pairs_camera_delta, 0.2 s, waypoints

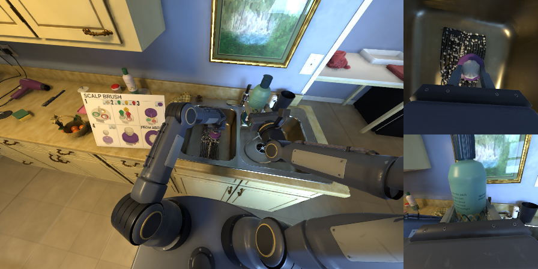R 216 -124 547, -12 -79 60, 99 -10 8, 60. L 100 -29 964, 4 32 95, 99 9 -7, 41. Base. Head 10 53. Camera 1585, 0 -60 -80

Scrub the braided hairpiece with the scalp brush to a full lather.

R: position x=-1 y=+0 z=-2 rotation rx=+0.1 ry=+0.0 rz=+0.0 grip=-10 | L: position x=-1 y=+7 z=-5 rotation rx=-0.2 ry=+0.3 rz=+0.5 grip=-10 | base forward=+0 left=+0 turn_left=+0.0 | head pan=+0.1 tilt=+0.0
